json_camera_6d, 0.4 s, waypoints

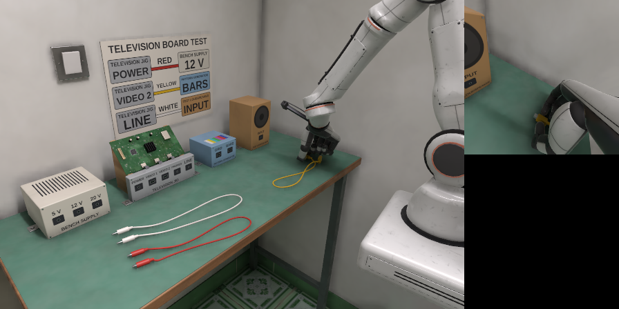R 269 15 1198, -21 82 54, 63 -31 71, 7, tips 24 45 155, 26 85 154, 9 61 103, -14 59 88, -30 55 83. Base. Camera 508, 0 -91 -41
{"arm": {"position": [0.269, 0.015, 1.198], "rotation": [-0.748, -0.489, 0.449, 0.630, -0.310, 0.712], "gripper": 0.007, "thumb": [0.024, 0.045, 0.155], "index": [0.026, 0.085, 0.154], "middle": [0.009, 0.061, 0.103], "ring": [-0.014, 0.059, 0.088], "little": [-0.030, 0.055, 0.083]}, "base": [0.000, 0.000, 0.000]}

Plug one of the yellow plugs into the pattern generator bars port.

{"arm": {"position": [0.270, 0.020, 1.199], "rotation": [-0.746, -0.482, 0.459, 0.635, -0.307, 0.709], "gripper": 0.010, "thumb": [0.025, 0.046, 0.154], "index": [0.024, 0.092, 0.158], "middle": [0.009, 0.062, 0.105], "ring": [-0.014, 0.058, 0.092], "little": [-0.030, 0.055, 0.083]}, "base": [0.000, 0.000, 0.000]}
